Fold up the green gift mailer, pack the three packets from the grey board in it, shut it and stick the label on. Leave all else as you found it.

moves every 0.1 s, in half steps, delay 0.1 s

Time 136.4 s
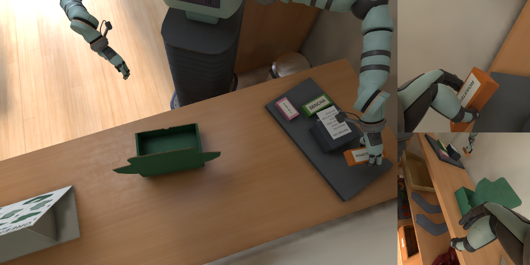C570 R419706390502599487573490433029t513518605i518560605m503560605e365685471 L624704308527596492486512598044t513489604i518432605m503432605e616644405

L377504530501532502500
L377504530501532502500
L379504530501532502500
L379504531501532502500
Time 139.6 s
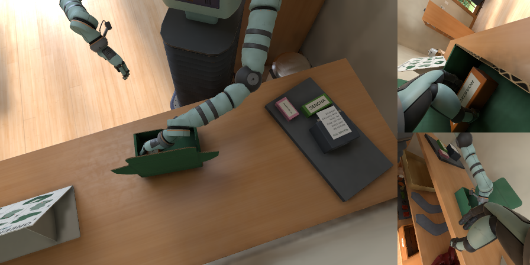C570 R418706390503599487573489433029t513518605i518560605m503560605e365684471 L447738318492596474598512514044t514489604i517432605m503432605e534687370

hold
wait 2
L507496502
hold
hold
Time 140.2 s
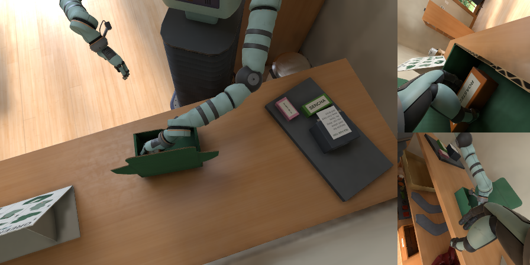C570 R418706390503599487573489433029t513518605i518560605m503560605e365684471 L447738318492596474598512514044t514489604i517432605m503432605e535687370

hold
L503494501t499488498i500508499m500504499
L503490501t500498500i500501500m500501500
L503484501t500501500i500499500m500499500
L505472502t501501500i500498500m500498500
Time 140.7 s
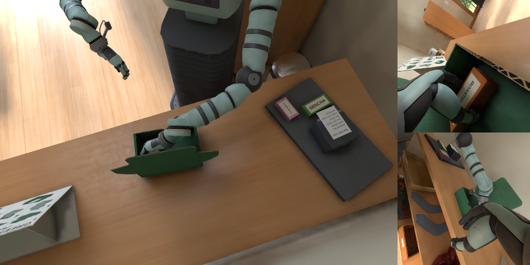C570 R418706390503599487573489433029t513518605i518560605m503560605e365684471 L447738318492596474598512514047t513490604i517432605m503431605e535687370

L512450504t500501500i500498500m500498500
L521430505t500502500i500497500m500497500
L530416506t500507500i500493500m500493500e539462479
L541414506t500512500i500488500m500488500
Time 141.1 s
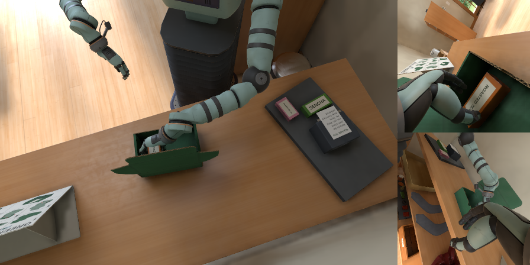C570 R418706390503599487573489433029t513518605i518560605m503560605e365684471 L450726319492596474598512514051t513492604i517429605m503429605e540684367

L568442511504496499500t500514500i500487500m500484500
L597472515508492497500t499514499i500490500m500487500
L613484518509492497500i500494499
L620484520509492497500i500496499
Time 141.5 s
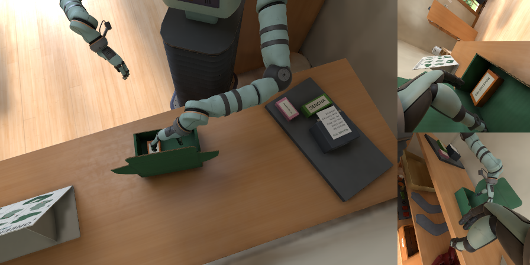C570 R418706390503599487573489433029t513518605i518560605m503560605e365684472 L467715321494597476598510518081t513508604i517414605m503412606e556678365

L622484519509490495500
L620486520509490495500
L620486520511490496500
L620486520511490496500
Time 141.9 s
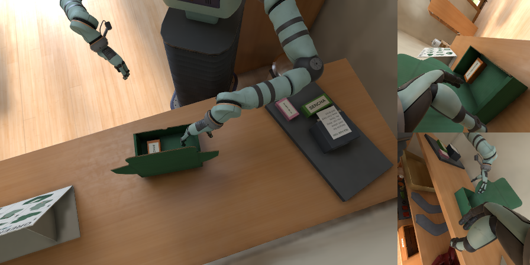C570 R418706390503599487573489433029t513518605i518560605m503560605e365684472 L493712326498598481596506526081t513511603i517411604m503411606e579674370

L621486522509490495500
L618486525509490495500
L616488536509490495500
L613490546509490497500
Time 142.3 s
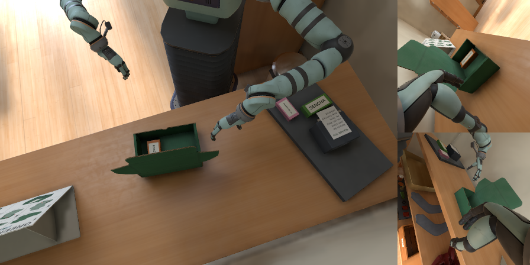C570 R419706390503599487573489433029t513518605i518560605m503560605e365684471 L518710332503599487594502533081t513511603i517411604m503411606e599665381

L609490554509490497500
L609490558509490495500
L607492559511490494500
L607492559511490496500
